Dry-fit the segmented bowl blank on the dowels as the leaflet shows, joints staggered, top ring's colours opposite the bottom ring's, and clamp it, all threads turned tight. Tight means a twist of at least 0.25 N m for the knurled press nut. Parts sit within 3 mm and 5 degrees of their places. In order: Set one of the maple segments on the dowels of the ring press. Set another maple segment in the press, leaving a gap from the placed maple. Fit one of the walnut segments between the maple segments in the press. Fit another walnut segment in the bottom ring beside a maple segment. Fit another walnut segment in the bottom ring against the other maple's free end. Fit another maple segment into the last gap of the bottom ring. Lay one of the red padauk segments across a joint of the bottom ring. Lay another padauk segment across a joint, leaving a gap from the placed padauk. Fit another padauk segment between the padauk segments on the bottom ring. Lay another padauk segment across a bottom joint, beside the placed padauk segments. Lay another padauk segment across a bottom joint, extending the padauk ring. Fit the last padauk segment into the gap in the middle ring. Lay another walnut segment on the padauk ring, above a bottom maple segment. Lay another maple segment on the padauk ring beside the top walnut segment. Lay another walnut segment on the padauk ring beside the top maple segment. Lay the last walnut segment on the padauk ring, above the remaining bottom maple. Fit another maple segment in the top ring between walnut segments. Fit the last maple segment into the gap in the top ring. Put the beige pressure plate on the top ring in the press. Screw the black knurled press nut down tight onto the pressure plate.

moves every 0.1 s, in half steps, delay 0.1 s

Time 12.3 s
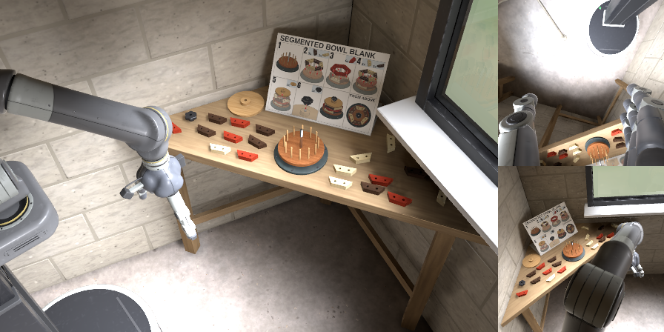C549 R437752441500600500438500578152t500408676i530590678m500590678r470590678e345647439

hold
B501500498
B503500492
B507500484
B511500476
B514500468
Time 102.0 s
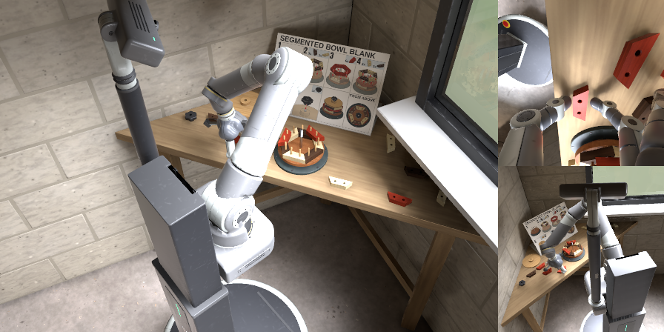C549 R475833563522597495536497593031t500472676i530623658m500526678r470624657e514705512

Rt500505500m500495500
R501506503t500504499i500499500m500495499
Rt500514495i500495504m500480492r500495504
R501502503t500524489i500493506m500466483r500493506
R505484504t500526488i500492506m500464481r500492506
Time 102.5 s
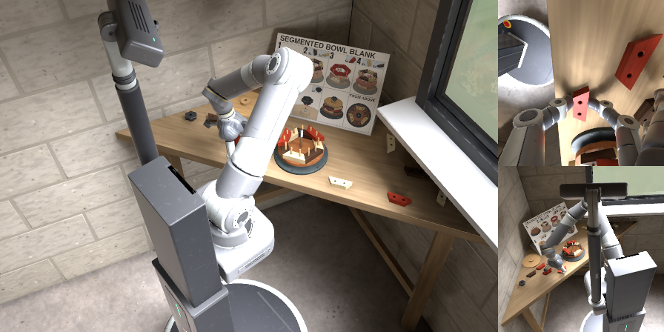C549 R475833563522597494535497593022t500475676i530622659m500520677r470622659e514705512

R510460503t500524490i500492506m500467484r500492506e500478473
R525436506501496498500t500517494i500492506m500474489r500492506e502468454
R546422513501492498500t500512496i500492505m500481493r500492505e502464440
R564416518500490500500t500515495i500492505m500477491r500492505e505464432
R577418522500488500500t500519493i500492505m500473488r500492505e506470435
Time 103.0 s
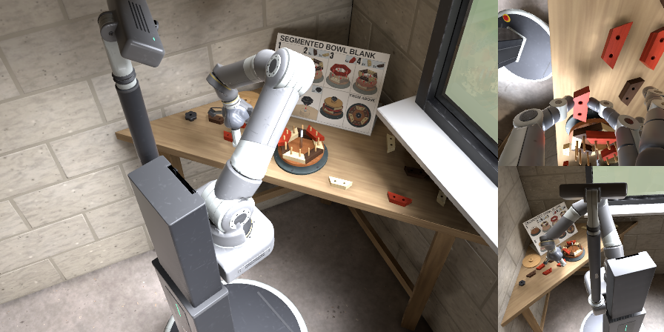C549 R482818566523597497531496595021t500476675i530610668m500521677r470610668e515698502

R592430527500482500500t500521492i500492505m500469486r500492505e512480443
R602448530498476499500t500523490i500492505m500466483r500492504e520492456
R610474531498468499500t500525489i500491504m500462480r500491504e531506470
R612496531498462499500t500526489r500493504e540518479
R593508525501464498500i500495502e538520487
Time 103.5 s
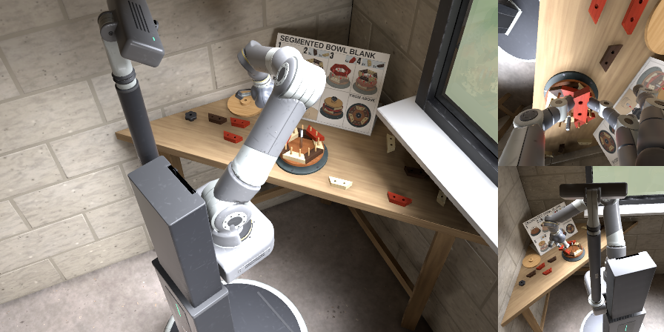C549 R509805574522598501508497600020t500477675i530597675m500520677r470598674e520695488

R565514519501470498500t500525489e530518491
R536518511501480498500
R517522505501490498500t500524490m500463481
R506514502t500522491m500466483r500499500
R500504500t500516494i500497501m500474489r500497501
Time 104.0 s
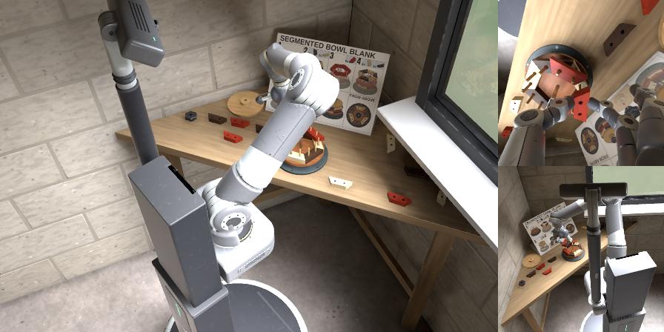C549 R522809577522597506488497599020t500477675i530594676m500521677r470595677e528699486

Rt500511496i500496502m500482493r500496501
Rt500510497i500498501m500483494r500498501
Ri500501500r500501500
Rm500482493r500502499
hold
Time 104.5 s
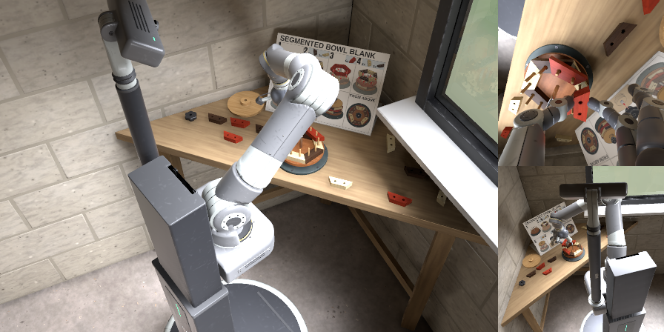C549 R522809577522597506488497599021t500476675i530592677m500521678r470593677e528700486

hold
R500502500503500499500
R501506498505498497500
R501510498i500501499m500483493r500501500
R501516498
R502524501
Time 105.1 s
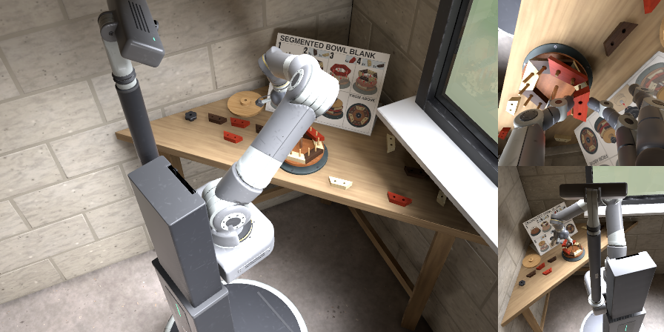C549 R522811577523597508487495599021t500476675i530593677m500521678r470594677e528699486

R501528503
R499528502
R499528502t500510497m500485495
R500522500
R500512500
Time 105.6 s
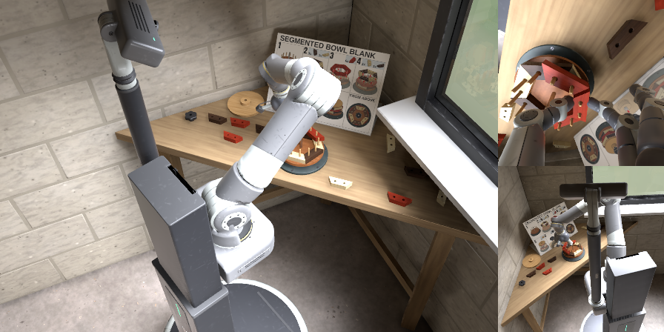C549 R523818577523597508487495599021t500476676i530594676m500521677r470594677e529702489

R500504500t500508498m500489496r500499500
Rm500488496
hold
Rt500509497r500501500
Rt500507498m500490497
Rt500502499m500497499r500499500
Rt500499500m500501500r500499500
R500498500t500498500m500502500
R500492500t500497500m500503500e506502495
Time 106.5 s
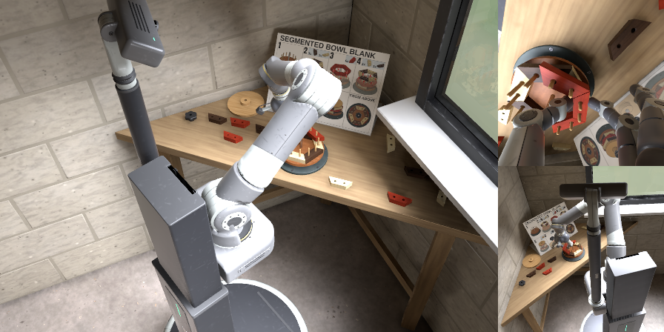C549 R522819577523597508487495599024t500475676i530594676m500522678r470593677e530703490

R500474500t500496500m500504500
R496458501499502502500t500495500i500514493m500505500r500514493
R469454505499510508500t500497500i500520489r500521489
R438462510499520516500r500518490
R417478511497528522500i500518488r500516489
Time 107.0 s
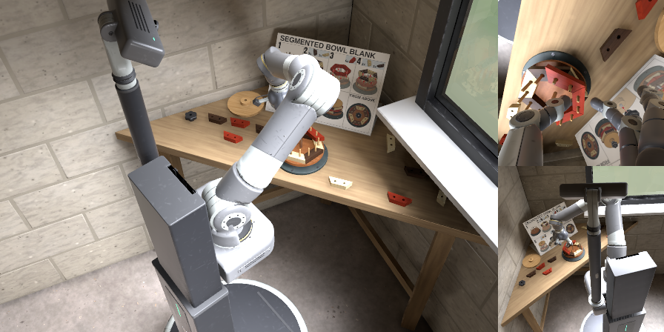C549 R518810578519598507493494600035t500470676i530608669m500528678r470608669e528700487

R400494512498532525500r500513490e504516526
R391502514502536528500i500509493e511522526
R387508513503538530500i500504496r500506495e513522525
R389526513506536529500i500502498e514526528
R395546513508534528500i500503497e518532531
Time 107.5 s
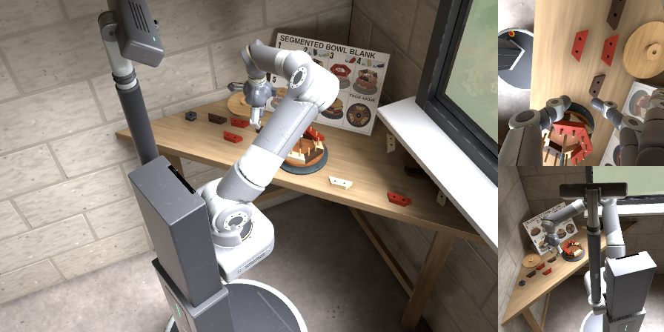C549 R488810582497600506527495596035t500470676i530622660m500528678r470624658e529704494

R413558508507528523500i500505496
R434560504507520519500
R457550503507514513500i500503497
R479536502
R492518499503502503500
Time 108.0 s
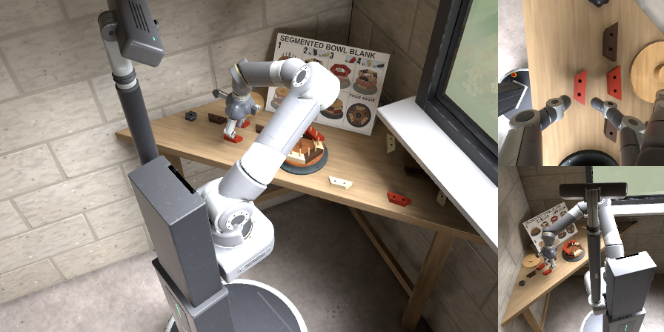C549 R469824584483598513547497588035t500470676i530625657m500528678r470624657e531711502

R500506500
hold
hold
hold
R500512500
R502524501
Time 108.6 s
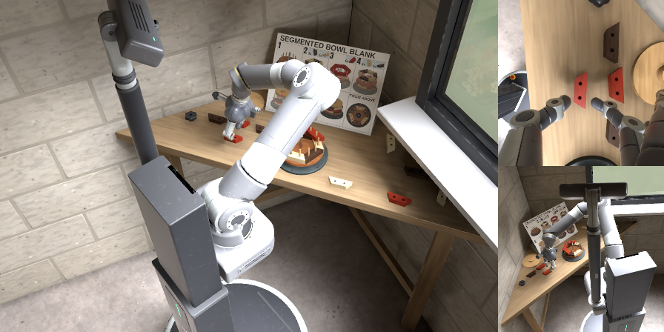C549 R469826584482597514547496588035t500470676i530625656m500528678r470624657e531712503

R501530503
R500532500t500504500m500496500e506518514
R500524500t500505500
R502516501t500505500m500496500
Rt500505500m500496500
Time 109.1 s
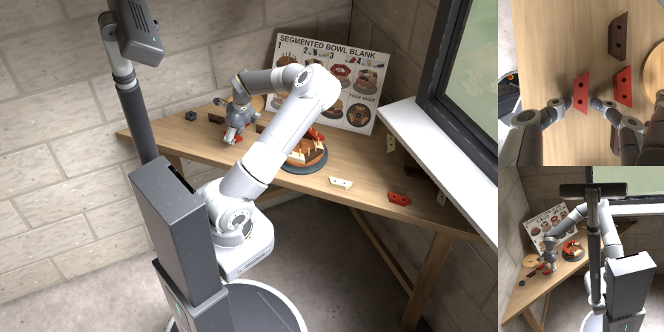C549 R469833584482597514547496588031t500472676i530625656m500526678r470624657e532715506

Rt500505500m500496500
Rm500496500
Rt500505498i500498502m500492497r500499501
R502502501t500516494i500493506m500476490r500494505
R504484499502496501500t500526488m500463481r500493506
